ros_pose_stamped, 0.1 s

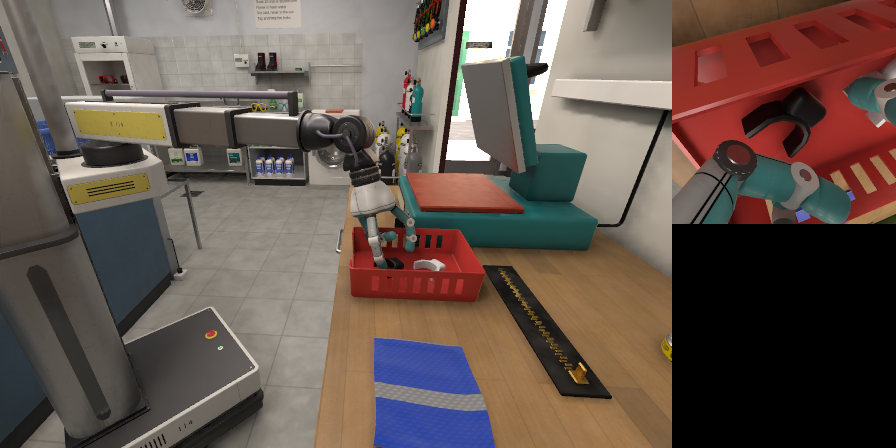R 388 -722 914, 3 -36 -93, 8 -93 36, 73, tips 0 29 102, 46 26 147, -45 26 147. Camera -57 -1094 1247, 58 69 -42, 76 -65 -1
pose: {position: {x: 0.3883, y: -0.7217, z: 0.9144}, orientation: {x: 0.982, y: 0.044, z: 0.009, w: 0.185}}
gripper: {position: 0.0731}
thumb: {thumb_x: 0.0000, thumb_y: 0.0287, thumb_z: 0.1022}
index: {index_x: 0.0460, index_y: 0.0261, index_z: 0.1465}
middle: {middle_x: -0.0453, middle_y: 0.0259, middle_z: 0.1465}

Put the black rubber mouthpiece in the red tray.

pose: {position: {x: 0.3882, y: -0.7215, z: 0.9423}, orientation: {x: 0.981, y: 0.044, z: 0.009, w: 0.188}}
gripper: {position: 0.0734}
thumb: {thumb_x: 0.0000, thumb_y: 0.0285, thumb_z: 0.1015}
index: {index_x: 0.0461, index_y: 0.0263, index_z: 0.1466}
middle: {middle_x: -0.0453, middle_y: 0.0260, middle_z: 0.1464}
